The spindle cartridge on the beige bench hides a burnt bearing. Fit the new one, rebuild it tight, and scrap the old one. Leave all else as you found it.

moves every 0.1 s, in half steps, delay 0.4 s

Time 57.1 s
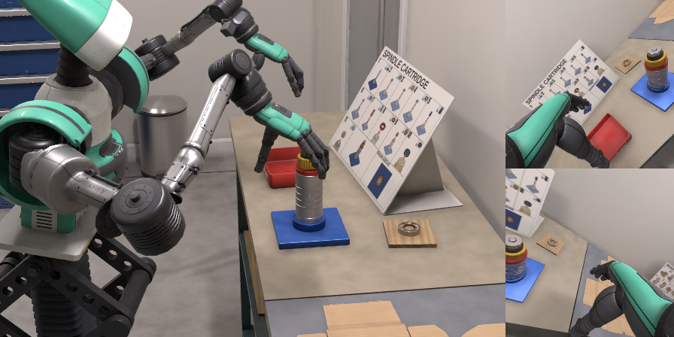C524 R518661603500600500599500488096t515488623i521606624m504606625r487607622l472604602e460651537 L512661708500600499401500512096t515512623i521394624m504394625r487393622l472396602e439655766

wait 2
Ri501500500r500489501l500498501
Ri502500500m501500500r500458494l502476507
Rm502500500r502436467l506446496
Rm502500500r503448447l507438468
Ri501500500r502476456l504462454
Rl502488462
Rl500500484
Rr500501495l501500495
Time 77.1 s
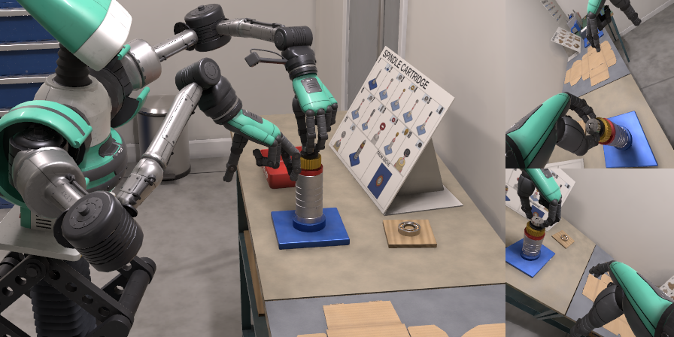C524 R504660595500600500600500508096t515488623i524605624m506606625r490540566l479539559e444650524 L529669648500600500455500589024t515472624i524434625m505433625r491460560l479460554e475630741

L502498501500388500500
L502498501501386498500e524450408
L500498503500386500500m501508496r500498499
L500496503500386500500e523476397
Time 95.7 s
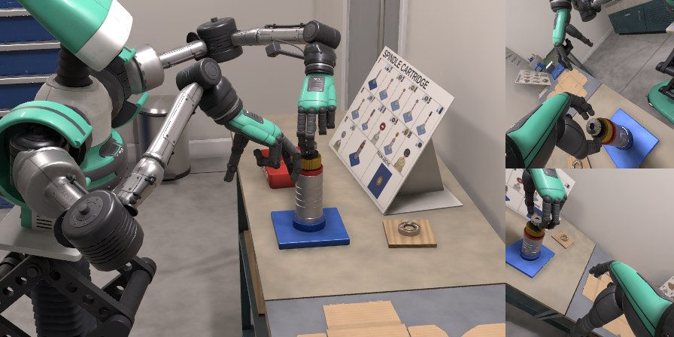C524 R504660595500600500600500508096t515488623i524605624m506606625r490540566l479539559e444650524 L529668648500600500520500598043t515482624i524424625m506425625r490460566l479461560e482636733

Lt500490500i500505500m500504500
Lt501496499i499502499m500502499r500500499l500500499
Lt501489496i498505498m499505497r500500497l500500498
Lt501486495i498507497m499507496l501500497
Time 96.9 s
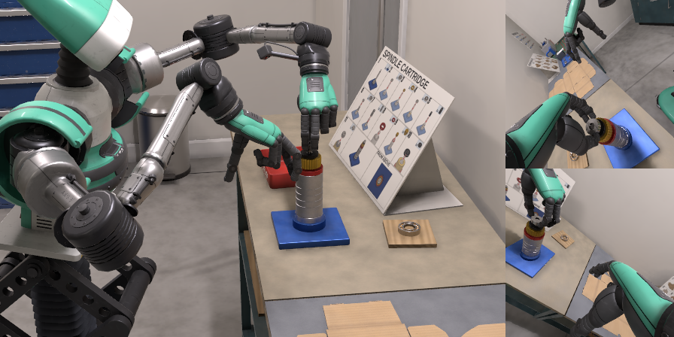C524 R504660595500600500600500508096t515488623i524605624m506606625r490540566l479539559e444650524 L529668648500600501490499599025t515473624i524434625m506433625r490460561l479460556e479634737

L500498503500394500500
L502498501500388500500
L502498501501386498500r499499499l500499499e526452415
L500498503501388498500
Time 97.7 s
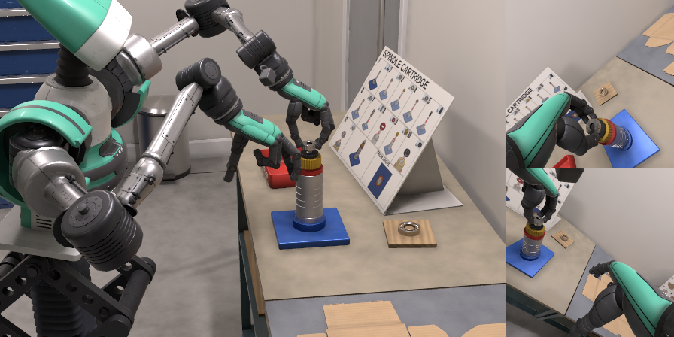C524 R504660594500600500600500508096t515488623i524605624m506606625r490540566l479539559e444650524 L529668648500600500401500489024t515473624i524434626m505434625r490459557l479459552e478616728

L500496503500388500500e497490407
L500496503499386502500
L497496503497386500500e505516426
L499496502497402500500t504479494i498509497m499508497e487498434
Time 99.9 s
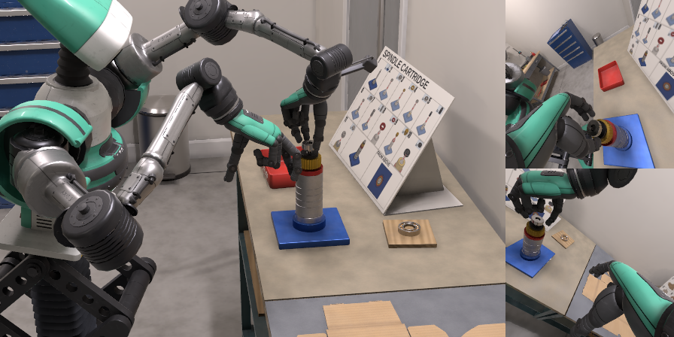C524 R504661595500600500600500508096t515488623i524605624m506606625r490540566l479539559e444650524 L529668648500600500546500411041t514482625i524426626m506426626r490459558l478461553e481609683

L500502500500556500500r500500502
L497500500501594498500r500500501l500500502e475454534
L497498500501610498500
L499498502503612500500l500500502e486472577
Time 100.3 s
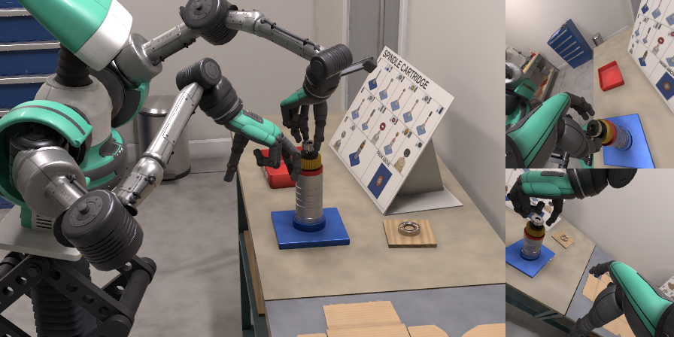C524 R504661595500600500600500508096t515488623i524605624m506606625r490540566l479539559e444650524 L529668648500600500545500411043t515482625i524424626m506425626r490459564l479461557e481609683

L499498502500612500500
L502500501500610500500
L500500500501610498500e480496598
L500500500500612500500
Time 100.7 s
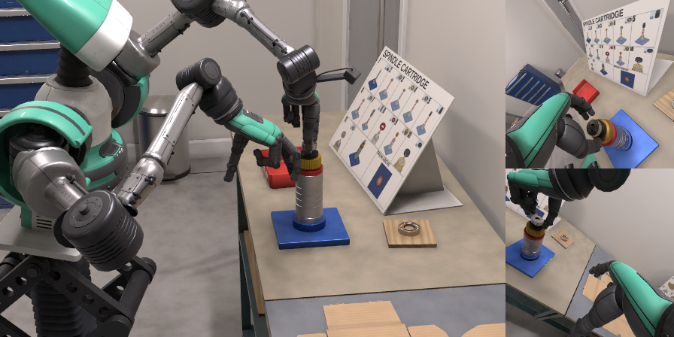C524 R504660595500600500600500508096t515488623i524605624m506606625r490540566l479539559e444650524 L529668648500600500477500403043t515482625i524424626m507425626r490460566l479461559e476601690

L499498502500612500500e481526610
L499500502500610500500
L499502502500608500500e487552593
L502502501499606502500
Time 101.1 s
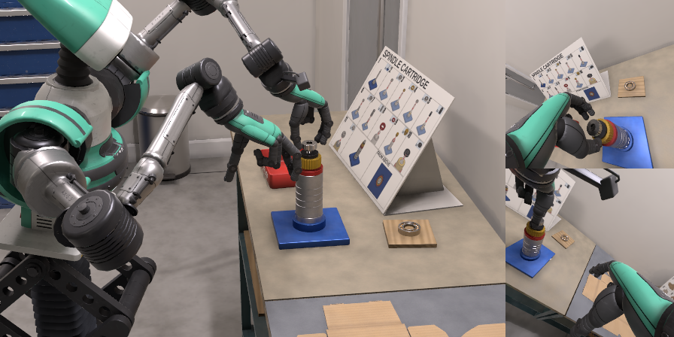C524 R504661595500600500600500508096t515488623i524605624m506606625r490540566l479539559e444650524 L529668648500600500412500452043t515482625i524424626m507425626r490460566l479461559e473599710

L502500501499600502500
L503500503499596502500
L502502501499596502500e526586525
L502502501499598502500e544606503
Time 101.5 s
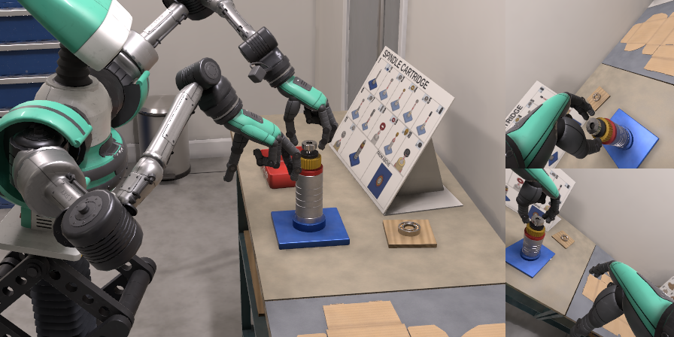C524 R504660595500600500600500508096t515488623i524605624m506606625r490540566l479539559e444650524 L528668648500600501406500533043t515482625i524424626m507425626r490460566l479461560e469607732

L503504503500602503500
L503504503499608504500
L501498498499588504500
L498500499499544504500
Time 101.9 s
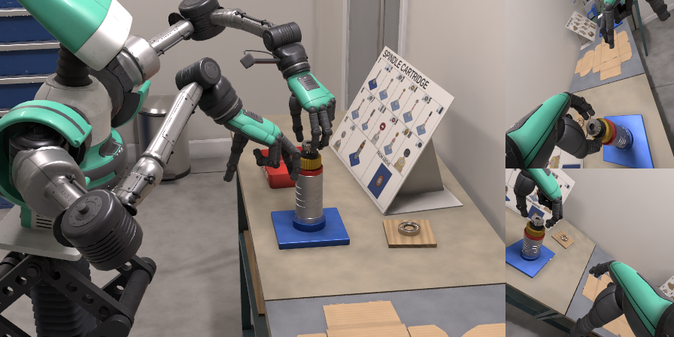C524 R504660595500600500600500508096t515488623i524605624m506606625r490540566l479539559e444650524 L528668648501600501453499588043t515482625i524424626m507425626r490460566l479461560e472623741

hold
hold
hold
hold
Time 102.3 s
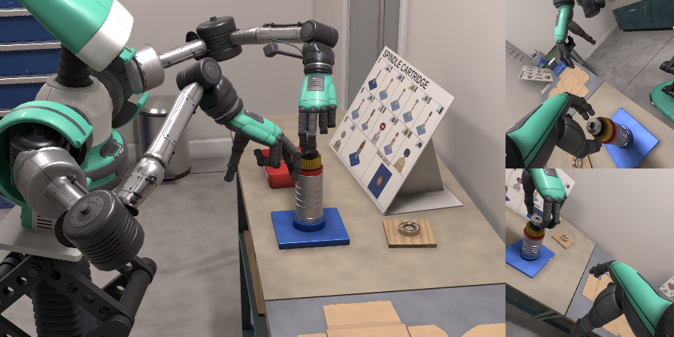C524 R504660595500600500600500508096t515488623i524605624m506606625r490540566l479539559e444650524 L529668648501600500518500598043t515482625i524424626m507425626r490460566l479461560e481635734

Lt500496500i500504500m500503500
Lt500491500i500510500m500509500
Lt500487500i500513500m500513500
Lt500488500i500509500m500512500
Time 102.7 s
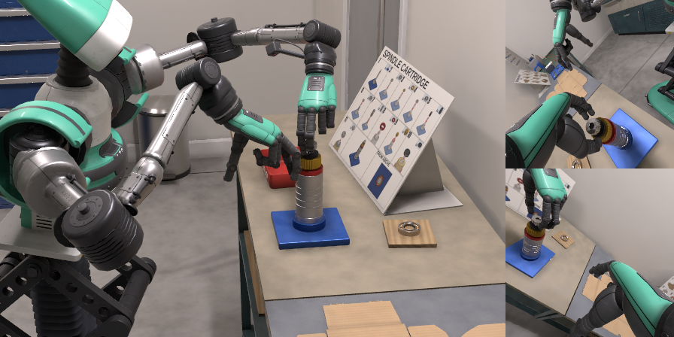C524 R504660595500600500600500508096t515488623i524605624m506606625r490540566l479539559e444650524 L529668648500600500520500598043t515482625i524424626m507425626r490460566l479461560e482636732

Lt501497499i499502499m499502499
Lt501489496i498504497m499504496r500500497l500500498
Lt502482494i498508497m499507495l501500497
Lt502482494i499509497m500509496r500500497
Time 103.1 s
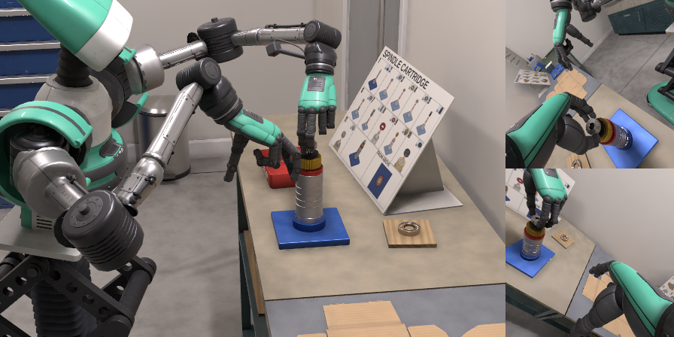C524 R504660595500600500600500508096t515488623i524605624m506606625r490540566l479539559e444650524 L529668648500600500520500598026t515474625i525433626m507432627r490460566l479461560e482636732

L500498500500492500500t501482494i499511497m500511496r500500497l501499497
L500498500500452500500t501483495r500500497
L500498500500410500500r500500497l500500498
L499498502498396499500t501482495m499510497r500500497l500500498e457468548
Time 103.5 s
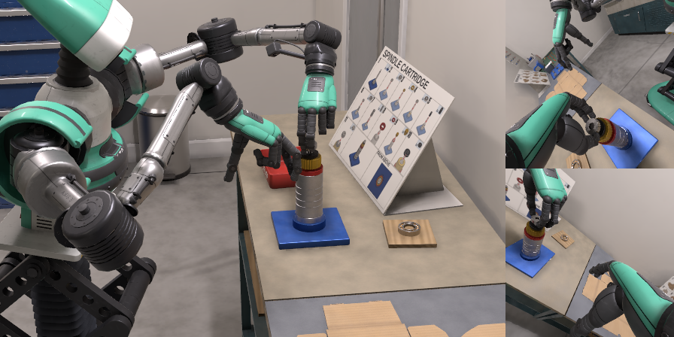C524 R504660595500600500600500508096t515488623i524605624m506606625r490540566l479539559e444650524 L529668648500600500520500598025t515472624i524433625m506432625r490460563l479461557e482636732

L499498502498396499500
L502498501498398499500r500499497l500499498
L502498501498400499500
L502498501500398500500e502452473
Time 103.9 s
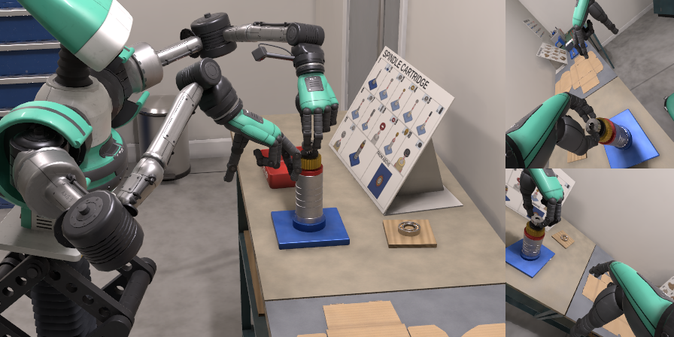C524 R504660595500600500600500508096t515488623i524605624m506606625r490540566l479539559e444650524 L529668648499600501475499597024t515472624i524434625m507432625r490460560l479460555e478634738

L502498501500392500500r499499499l500499499
L502498501500388500500e522448427
L502498501500388500500
L502498501500386500500r500498499
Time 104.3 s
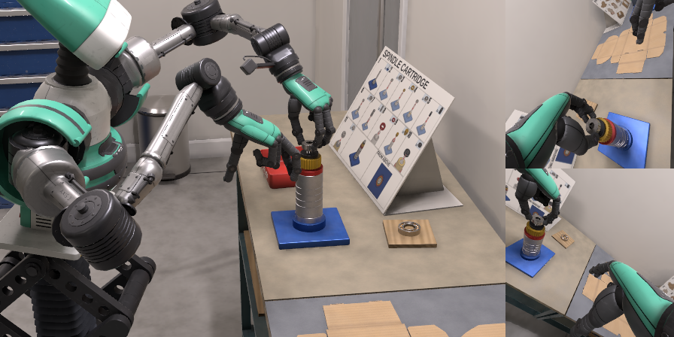C524 R504661595500600500600500508096t515488623i524605624m506606625r490540566l479539559e444649524 L529668648500600500415500553024t514472624i525434625m506433625r491459557l479459552e473626741

L500498503500386500500e525472396
L500498503502388501500e510462391
L500498503502388501500e493452387
L500496503500386500500e490468393
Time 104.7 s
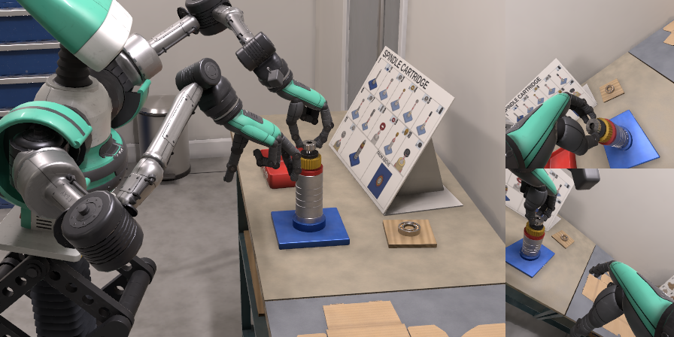C524 R504660594500600500600500508096t515488623i524605624m506606625r490540566l479539559e444650524 L529668648500600499404499473024t515473624i525434625m506434625r490458556l478459552e478616727

L500496503498386499500
L500496503499388502500t502480494i498508498m500507498e510522425
L499498504497388503500e497510425
L499496502497412500500e489498439
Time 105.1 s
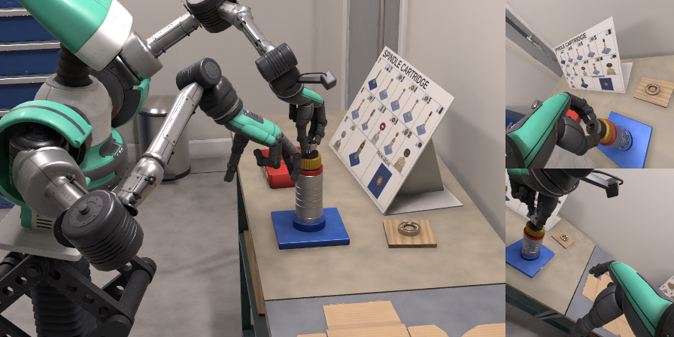C524 R504660594500600500600500508096t515488623i524605624m506606625r490540566l479539559e444649524 L529668648500600500456500410024t514474624i524435625m506435625r490457556l478459551e480608704

L500492500498458499500
L499492502497490500500e495494491
L499494502e494492492
L500494500499500502500
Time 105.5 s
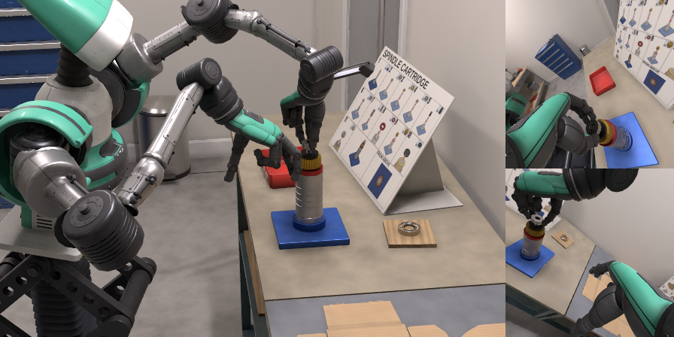C524 R504661595500600500600500508096t515488623i524605624m506606625r490540566l479539559e444650524 L529668648500600501537501407024t513474624i524435625m506435625r490457556l478459551e481609686

Lt504480494m500507497
hold
hold
Rt500503501i500494501m500497500 L497478500e486484491
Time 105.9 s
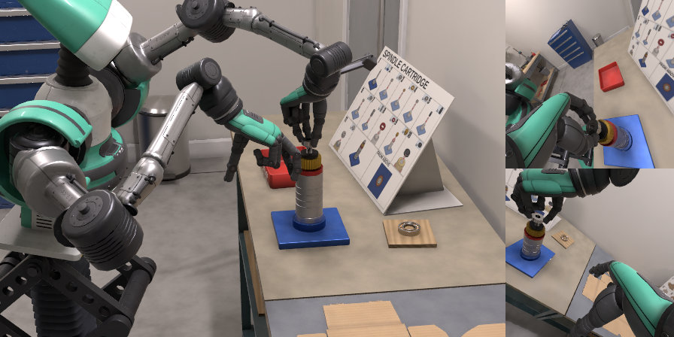C524 R504661595500600500600500508096t515488623i524605624m506606625r490540566l479539559e444650524 L529667648500600501547500411024t513473624i524435625m506434625r490457556l478459551e479608682

Rt500508501i500489501m500492500 L497460503e476474485
Rt500512501i500486501m500488500 L498466514500502500500
Rt500511500i500488500m500488500 L498484524500508500500
Rt500511500i500496500m500489500 L499494526500522500500e501488540
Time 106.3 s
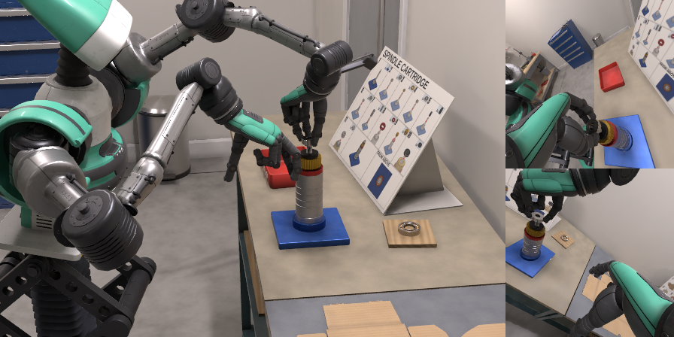C524 R504660595500600500600500508096t515488623i524605624m506606625r490540566l479539559e444650524 L529666648500600500546500411024t514473624i524434625m506434625r490457556l478459551e479608681

Rt500506500i500497500m500495500 L499502523500536500500e500488547
Rt500503500i500499500m501500500 L496512533500544500500e490478552
Rt500506500i500496500m500498500r500500499 L494518547500550500500e485474565
Rt500501500i500499500r500501500 L495524559503556500500e491486589
